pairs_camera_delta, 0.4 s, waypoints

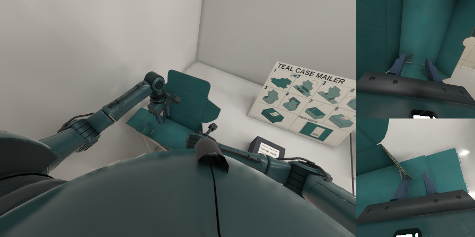R 115 119 634, 26 17 95, 85 43 -31, 38. L -72 -3 658, 9 66 75, -53 66 -53, 51. Base. Head 11 54. Camera 1377, 0 -59 -81

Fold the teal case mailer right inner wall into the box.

R: position x=+74 y=+19 z=-41 rotation rx=-12.0 ry=-9.6 rz=+4.9 grip=+13 | L: position x=+5 y=+39 z=+2 rotation rx=+3.2 ry=-2.3 rz=-0.7 grip=+49 | base forward=+0 left=+0 turn_left=+0.0
